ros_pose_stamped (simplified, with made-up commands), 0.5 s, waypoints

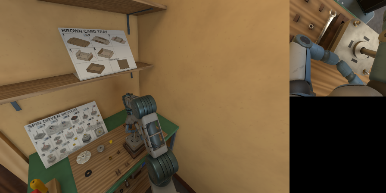R 543 -14 99, -40 -7 -91, -14 99 -1, 2, tips 0 -11 128, 115 0 146, 0 10 127, -115 0 146. Base. Camera 24 128 728, 80 -33 -50, -38 -93 0
pose: {position: {x: 0.5428, y: -0.0141, z: 0.0986}, orientation: {x: 0.068, y: -0.976, z: 0.020, w: 0.208}}
gripper: {position: 0.0021}
thumb: {thumb_x: 0.0000, thumb_y: -0.0108, thumb_z: 0.1281}
index: {index_x: 0.1147, index_y: 0.0000, index_z: 0.1456}
middle: {middle_x: 0.0000, middle_y: 0.0103, middle_z: 0.1274}
ring: {ring_x: -0.1152, ring_y: 0.0000, ring_z: 0.1458}
base: {forward: 0.0000, left: 0.0000, turn_left: 0.000}

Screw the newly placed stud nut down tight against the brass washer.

pose: {position: {x: 0.5441, y: -0.0096, z: 0.0988}, orientation: {x: -0.399, y: -0.894, z: -0.083, w: 0.185}}
gripper: {position: 0.0000}
thumb: {thumb_x: 0.0000, thumb_y: -0.0041, thumb_z: 0.1221}
index: {index_x: 0.1020, index_y: 0.0000, index_z: 0.1538}
middle: {middle_x: 0.0000, middle_y: 0.0013, middle_z: 0.1190}
ring: {ring_x: -0.1061, ring_y: 0.0000, ring_z: 0.1521}
